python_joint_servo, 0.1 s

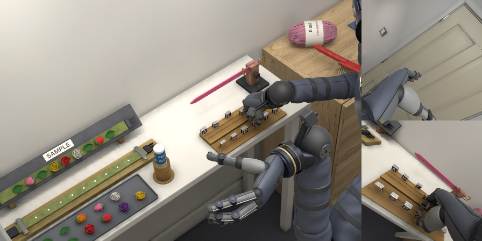R joints -12 12 -15 120 -26 -91 65, 386 -262 33, 0 0 -100, 63 -78 0, 8, tips 15 30 124, 15 63 125, 6 43 74, -10 40 66, -22 39 60. L joints 42 26 10 137 -11 -95 107, 500 419 610, 100 -1 8, -1 -100 6, 96, tips 15 12 123, 21 -106 124, 4 -106 125, -13 -107 122, -28 -104 102. Torso joints 807. Base. Camera 466 1083 1486, 8 -68 -73, -100 -2 -9
right.servo_j([-0.213, 0.206, -0.256, 2.097, -0.458, -1.584, 1.142])
right.gripper.move(0.008)
right.move_thumb(0.015, 0.030, 0.124)
right.move_index(0.015, 0.063, 0.125)
right.move_middle(0.006, 0.043, 0.074)
right.move_ring(-0.010, 0.040, 0.066)
right.move_little(-0.022, 0.039, 0.060)
left.servo_j([0.733, 0.463, 0.176, 2.395, -0.192, -1.656, 1.861])
left.gripper.move(0.096)
left.move_thumb(0.015, 0.012, 0.123)
left.move_index(0.021, -0.106, 0.124)
left.move_middle(0.004, -0.106, 0.125)
left.move_ring(-0.013, -0.107, 0.122)
left.move_little(-0.028, -0.104, 0.102)
torso.move(0.807)
base.move(0.000, 0.000, 0.000)

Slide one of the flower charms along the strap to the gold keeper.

right.servo_j([-0.221, 0.206, -0.256, 2.079, -0.461, -1.561, 1.153])
right.gripper.move(0.009)
right.move_index(0.015, 0.064, 0.125)
right.move_little(-0.021, 0.039, 0.060)
